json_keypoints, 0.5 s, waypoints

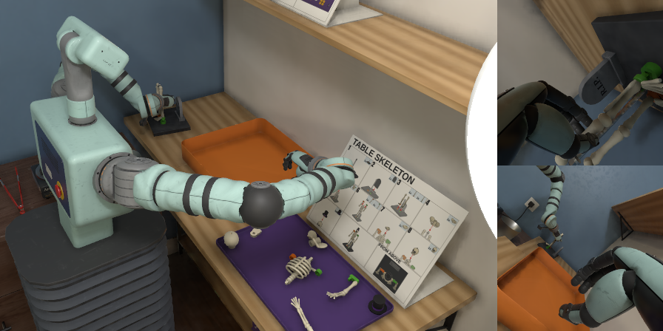R 481 -260 241, 4 50 -86, 7 86 51, 25, tips 12 21 105, 18 58 105, 3 58 105. L 470 524 131, 20 96 -22, -95 24 18, 8, tips 13 -26 104, 18 -47 105, 3 -46 104. Base. Camera -268 -1131 1059, 47 67 -57, 83 -56 2
{"right": {"points": [476.9, -320.1, 344.6, 479.7, -279.0, 229.7, 483.1, -240.3, 252.5], "thumb": [12.3, 20.5, 104.7], "index": [17.8, 58.1, 105.2], "middle": [3.1, 58.3, 105.0]}, "left": {"points": [446.1, 409.3, 156.5, 456.9, 527.3, 133.0, 483.4, 520.6, 128.1], "thumb": [13.3, -26.4, 104.1], "index": [18.2, -47.2, 105.2], "middle": [3.3, -46.5, 104.5]}, "base": [0.0, 0.0, 0.000]}

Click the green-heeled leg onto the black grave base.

{"right": {"points": [477.1, -320.2, 344.4, 480.0, -278.9, 229.6, 483.3, -240.4, 252.2], "thumb": [12.5, 21.1, 104.8]}, "left": {"points": [445.7, 409.7, 148.0, 460.2, 526.8, 123.8, 479.3, 522.0, 120.3], "thumb": [16.0, -36.5, 101.2], "index": [17.1, -39.6, 103.2], "middle": [3.6, -44.5, 102.9]}}
